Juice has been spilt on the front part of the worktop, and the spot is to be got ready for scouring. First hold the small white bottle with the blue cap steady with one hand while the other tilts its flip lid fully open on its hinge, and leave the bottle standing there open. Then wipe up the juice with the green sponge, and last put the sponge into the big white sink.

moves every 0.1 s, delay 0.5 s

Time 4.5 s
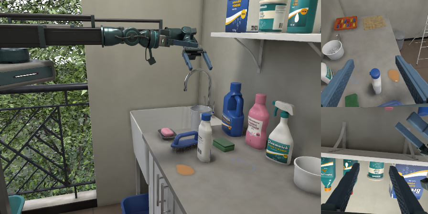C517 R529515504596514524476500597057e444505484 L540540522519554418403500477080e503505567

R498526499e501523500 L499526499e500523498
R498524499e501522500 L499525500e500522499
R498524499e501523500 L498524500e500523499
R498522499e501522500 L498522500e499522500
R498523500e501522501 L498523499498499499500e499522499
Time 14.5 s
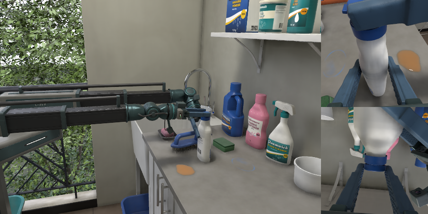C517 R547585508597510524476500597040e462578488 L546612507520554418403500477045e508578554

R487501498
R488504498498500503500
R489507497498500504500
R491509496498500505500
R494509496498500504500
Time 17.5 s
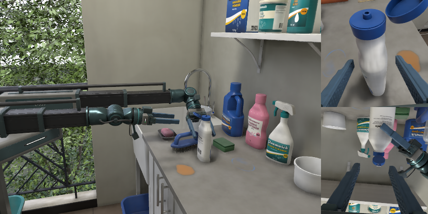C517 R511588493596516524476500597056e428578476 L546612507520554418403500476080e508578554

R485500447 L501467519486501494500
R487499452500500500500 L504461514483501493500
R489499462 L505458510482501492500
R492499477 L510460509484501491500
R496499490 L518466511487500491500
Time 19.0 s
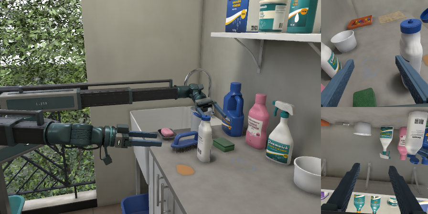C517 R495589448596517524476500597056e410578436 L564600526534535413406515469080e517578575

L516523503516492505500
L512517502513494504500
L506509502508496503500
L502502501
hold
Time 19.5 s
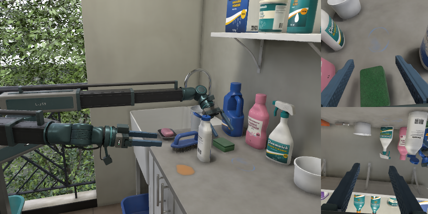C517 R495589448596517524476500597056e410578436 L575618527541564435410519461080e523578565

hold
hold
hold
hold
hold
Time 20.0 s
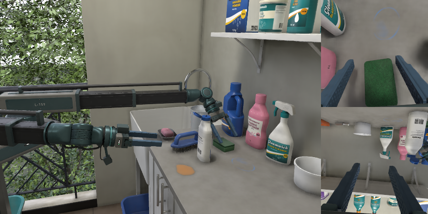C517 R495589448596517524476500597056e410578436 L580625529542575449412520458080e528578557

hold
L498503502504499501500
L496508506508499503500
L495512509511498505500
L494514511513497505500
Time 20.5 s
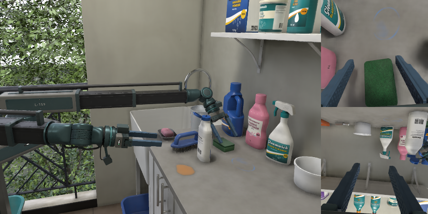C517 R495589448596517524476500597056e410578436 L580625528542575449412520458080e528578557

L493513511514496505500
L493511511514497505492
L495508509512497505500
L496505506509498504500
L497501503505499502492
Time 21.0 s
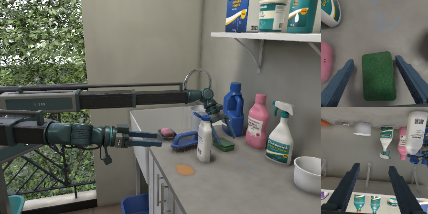C517 R495589448596517524476500597056e410578436 L578630531539582459412521458080e529578554

L498498501502500500492
L499497500500500500492
L499497499500500500492
L499497500500500500492
L499497500500500500492
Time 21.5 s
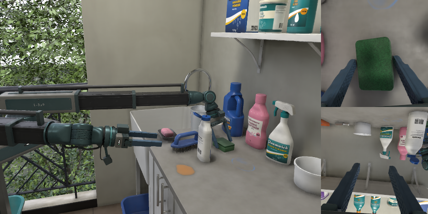C517 R495589448596517524476500597056e410578436 L576635536534592479412523458068e530578547

L499497500500500500492
hold
L499498499500500500492
L499497499500500500495
L500494496496501498495
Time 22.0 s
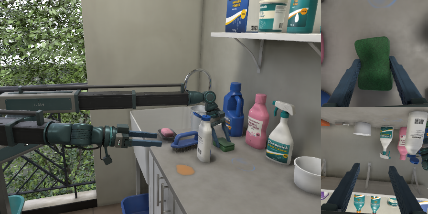C517 R495589448596517524476500597056e410578436 L576635536534592479412523458051e530578547

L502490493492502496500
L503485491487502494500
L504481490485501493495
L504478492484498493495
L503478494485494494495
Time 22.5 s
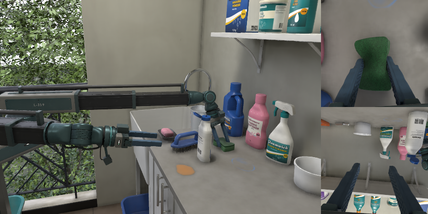C517 R495589448596517524476500597056e410578436 L576635536534591479412523458042e530578547

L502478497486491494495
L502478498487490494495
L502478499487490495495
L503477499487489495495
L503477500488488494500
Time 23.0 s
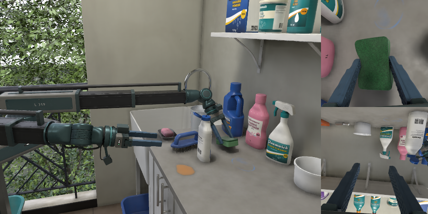C517 R495589448596517524476500597056e410578436 L579628532544579458415522453056e527578554

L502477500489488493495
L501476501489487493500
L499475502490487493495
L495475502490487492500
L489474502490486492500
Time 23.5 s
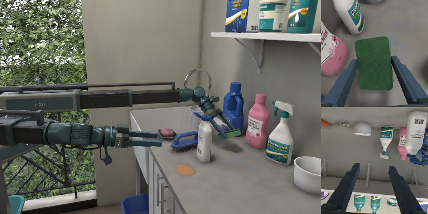C517 R495589448596517524476500597056e410578436 L581618531559563450427515433065e519578558

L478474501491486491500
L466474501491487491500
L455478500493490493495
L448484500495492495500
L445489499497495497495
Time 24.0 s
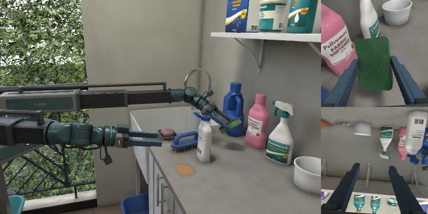C517 R495589448596517524476500597056e410578436 L580607532577546456447508416060e508578556

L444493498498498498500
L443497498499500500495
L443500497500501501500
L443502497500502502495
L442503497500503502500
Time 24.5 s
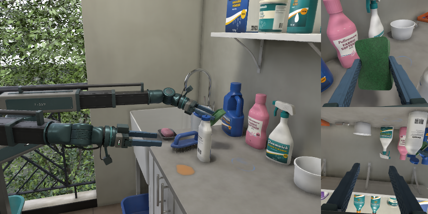C517 R495589448596517524476500597056e410578436 L559597533589530467465501406050e482578550

L442504496501504503495
L444506495502505503500
L444508494502505504495
L444510493502505505500
L444513489503506507495
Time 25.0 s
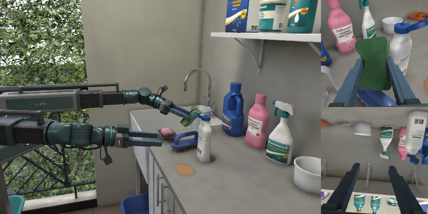C517 R495589448596517524476500597056e410578436 L530597532589531466464500407043e452578548

L447518485505507508500
R499499499 L459523480507508511495
L475528475508509513500
L499530472510510514495
L518529471511509514500
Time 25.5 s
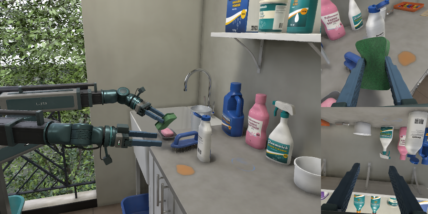C517 R495589448596517524476500597056e410578436 L500602530583538460457500410036e426578548

L532527472511508513500
L537524473510507512500
L540522474511506512495
L539520475511506511500
L532514479509505508500
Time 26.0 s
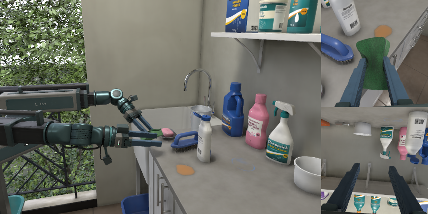C517 R495589447596517524476500597056e410578436 L488616518566560456443502418032e419578542

L522509485506504506500
L510504492503502503495
L503500497
hold
hold
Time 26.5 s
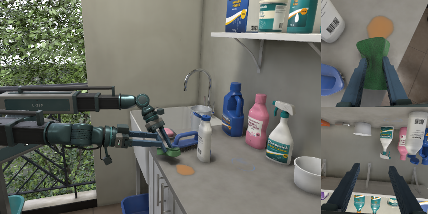C517 R495589447596517524476500597056e410578436 L508628504546581463433505426030e451578528

L500503499505500501495
L502507497510500503500
L504510495514499504500
L506510495516498504500
L512506490513498503495
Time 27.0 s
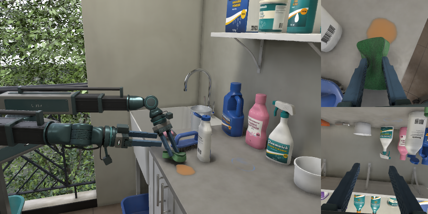C517 R495589447596517524476500597056e410578436 L512630501542584466431505428028e461578523

L519503483509499502500
L524501478
L525500476
L526499475
R499499500 L524499474499500500500
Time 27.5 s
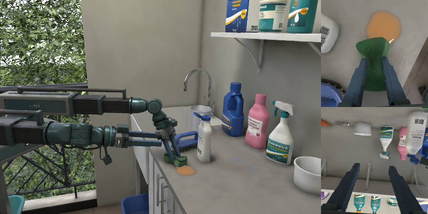C517 R494589447596517524476500597056e410577436 L515635499538591485431516429027e465577513

L515499472
L503498472
L488498477
L476498487
L471498502
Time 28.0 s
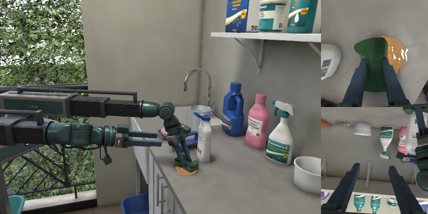C517 R495589447596517524476500597056e410578436 L527636487536593490432520430027e478578499

L470499515
L471499523
L472499525
L473498525499500500500
L474496523497500498500
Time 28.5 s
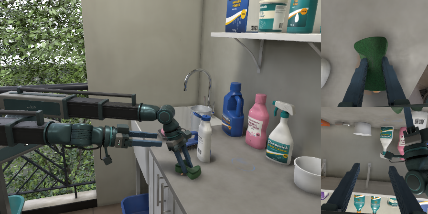C517 R495589447596517524476500597056e410578436 L524636477537592490432520430027e477578490

L480491518493502494500
L486485513490503490500
L490484508490503489500
L493486505492502491500
L496491503496501495505
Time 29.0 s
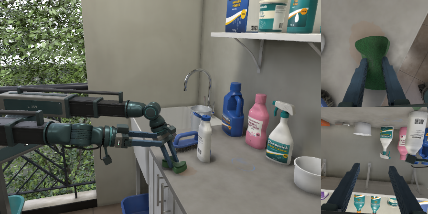C517 R495589447596517524476500597056e410578436 L510635489538592489432519430027e463578500

hold
L499497500
hold
L499497500500500500505
hold
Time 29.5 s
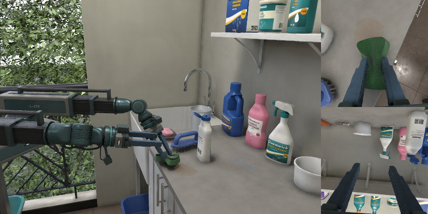C517 R495589448596517524476500597056e410578436 L505630494550582474432519430026e449578513

L499498500500500500505
hold
L498498500500500500505
hold
L499498500500500500505
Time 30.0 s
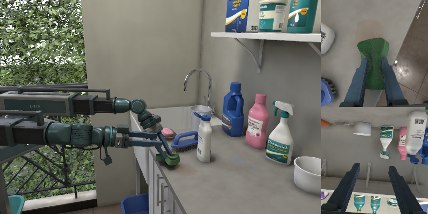C517 R495589448596517524476500597056e410578436 L505629494551582473432520430024e448578513

L499498500
L499498500500500500505
hold
L499498500500500500505
hold
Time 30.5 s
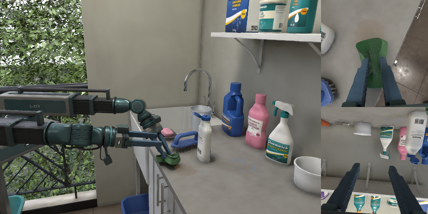C517 R495589448596517524476500597056e410578436 L505629494551582473432519430018e448578513

L498498500500500500505
L499499500500500501500
L503501499502499502505
L507503498503499503500
L508503497504499504505
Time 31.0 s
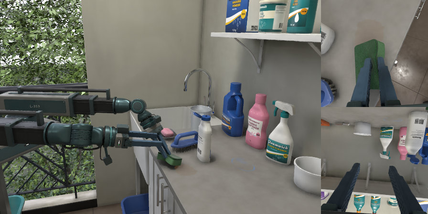C517 R495589448596517524476500597056e410578436 L505629494551582473432519430012e448578513

L507503497503499503540
L504501498502500502540
L500499499501500501540
L499498500500500500540
L499497500500500500540
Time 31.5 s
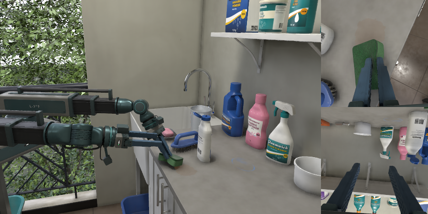C517 R495589447596517524476500597056e410578436 L507631494548584476432519430008e450578512

L499498500500500500540
L499498500500500500540
L498498500500500500534
hold
hold
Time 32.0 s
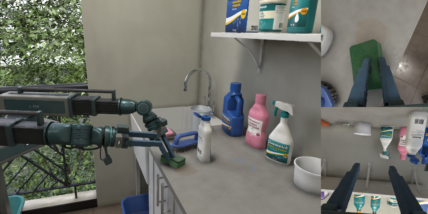C517 R495589448596517524476500597056e410578436 L508632493547586478432519430024e454578510

hold
hold
L500497500499500500500
L502497499496500501500
L504496499493500502500
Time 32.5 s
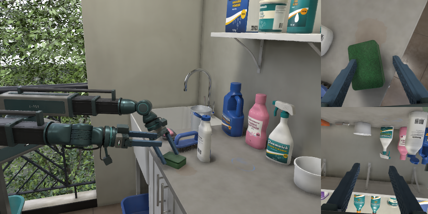C517 R495589448596517524476500597056e410578436 L508632493547586478432519430077e454578510

L507494499490501503500
L508492500488501503500
L506492500489501503500
L504493500492500502500
hold
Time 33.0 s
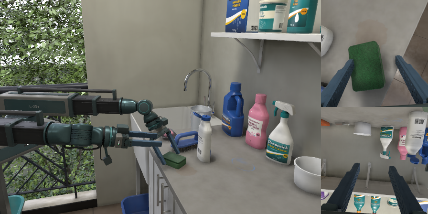C517 R495589447596517524476500597056e410578436 L509631493546585475431516429080e455578511

hold
hold
L499500504501497501500
L498503509503494503500
L497508510506494507500
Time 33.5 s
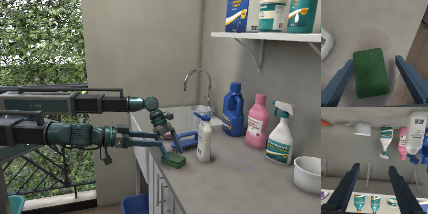C517 R495589448596517524476500597056e410578436 L513629493542582460431500428080e461578519

L497512508508495510500
L497513505510497512500
L496512503510499512492
L496508502508500511500
L497505502506500508500
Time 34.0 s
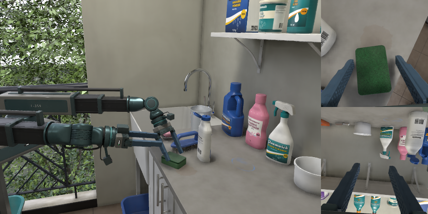C517 R495589448596517524476500597056e410578436 L513631495541584464434500424080e462578519

L498501501504500504500
L498499500502500501492
hold
L499497500500500500492
hold
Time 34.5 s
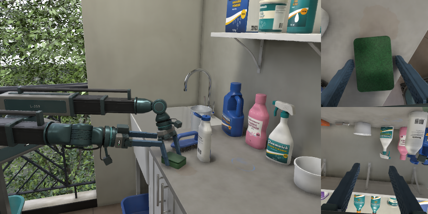C517 R495589448596517524476500597056e410578436 L512637497525595479437499422080e470578513

L499497500500500500492
hold
L499497500500500500492
hold
L499497500499500500495
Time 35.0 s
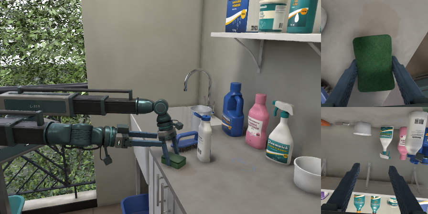C517 R495589448596517524476500597056e410578436 L511638498523596482437500422059e472578511

L499494500497500497500
L498491501494500493495
L495486502491500489500
L490482506490500486495
L479482517491501488500
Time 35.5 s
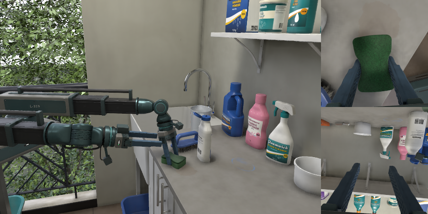C517 R495589448596517524476500597056e410578436 L511638498523596482437500422045e472578512

L468485527494501491495
L462490533496501495500
L459494536
L461497540
L464497542500500500495
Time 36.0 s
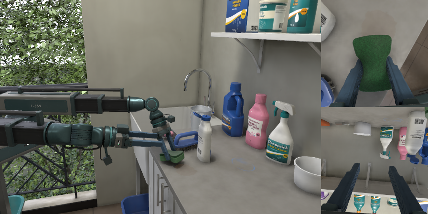C517 R495589448596517524476500597056e410578436 L509633500538587469437500422041e462578519

L469497545
L473498547
L476498549501499500500
L479498551501498500495
L482497552500498500500
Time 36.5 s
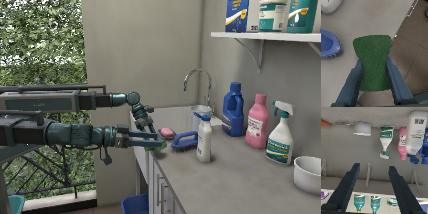C517 R495589448596517524476500597056e410578436 L490630519543583464436500423037e439578536

L484498553500498500500
L486498553
L489499554501498501495
L493500555502497502500
L496502555502497503500
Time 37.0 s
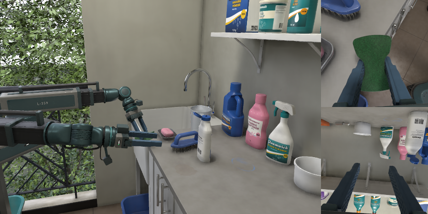C517 R495589448596517524476500597056e410578436 L477629545545582464437500422036e427578556

L500504555503498504500
L504505555504498505495
L508506554505497506500
L512507553506497507500
L516508552506497509500
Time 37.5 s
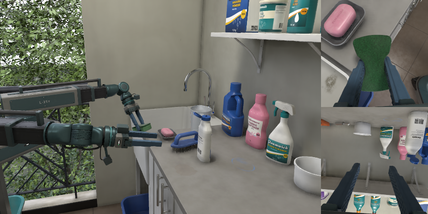C517 R495589448596517524476500597056e410578436 L472630574545582466440500420034e423578579

L519508550506497510495
L522508548507497510500
L524507548508497511505
L525506548508497511500
L526505548507498511500
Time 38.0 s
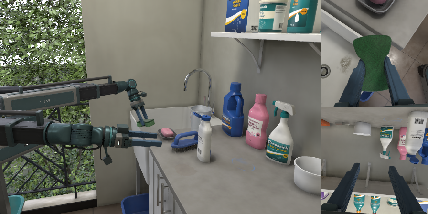C517 R495589448596517524476500597056e410578436 L477634603538589474444500417033e432578601

L526503547507498512500
L526502546507497511500
L520500537506497509500
L514498526504499507500
L507497513
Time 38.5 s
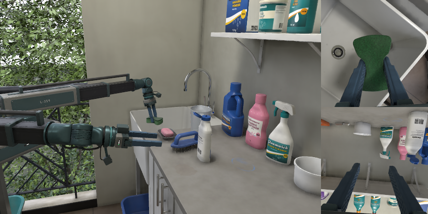C517 R495589448596517524476500597056e410578436 L490639629521597487448500414032e455578620

L502497504501500501500
L498496500
hold
hold
R499501499 L499499500
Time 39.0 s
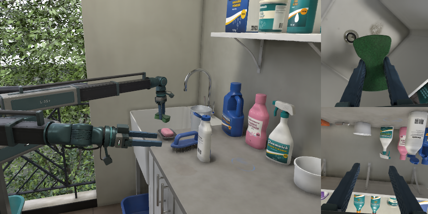C517 R495589448596517524476500597056e410578436 L502641649505600497451499413032e478578635

R499505499e500506501 L498503500e499506500
R499510500e500512501 L498509499e499512500
R498515500e500517501 L499515499e500517500
R498520500e500521501 L500519499e500521500
R499524499e501522501 L499523500e500522500
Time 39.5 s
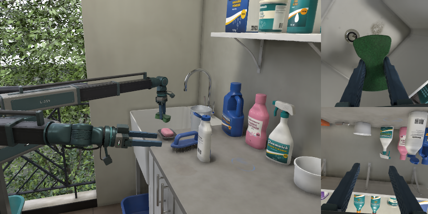C517 R495589448596517524476500597056e410578436 L502641649504600497451500413032e479578635

R499528499e501523501 L499527500e500523500
R499527499e501523501 L499526500e500523500
R499525499e500522501 L499527499e500522500
R499523500e500522501 L499526499e500522500
R498524500e500522501 L499527500e500522500
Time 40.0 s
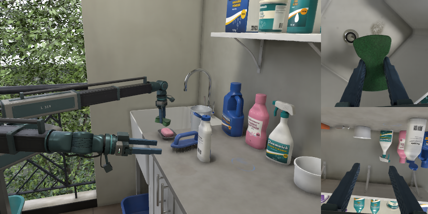C517 R495597448596517524476500597056e410585436 L502649649504600497451500413032e479585635

R498524500e500522501 L499527500e500522501
R499524499e500522501 L499527500e500522500
R499523499e500522501 L499526499e499522500
R499523499e500523501 L499526500e499523500
R498523500e500523501 L499526500e499523500
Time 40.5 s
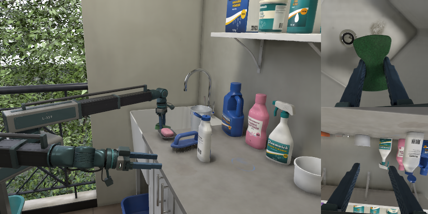C517 R495610448595519524476500597056e410597436 L502661649504600498451500413032e479597635

R499524500e500522501 L499527500e500522500
R499524500e500523501 L499526499e500523500
R499524499e500522501 L499527499e500522500
R498524499e500522501 L499526500e500522500
R499523499e500523501 L499526500e500523501
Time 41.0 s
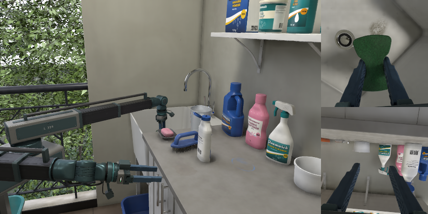C517 R495623447595519524476500597056e410610436 L502674649504600498451500413032e479610635

R499523500e500523501 L499526500e500523500
R499524500e500523501 L499527499e500523500
R499524500e500523501 L499526500e500523500
R499521499e500523501 L499523500e499523500
R499516499e499521501 L499519500e499521501
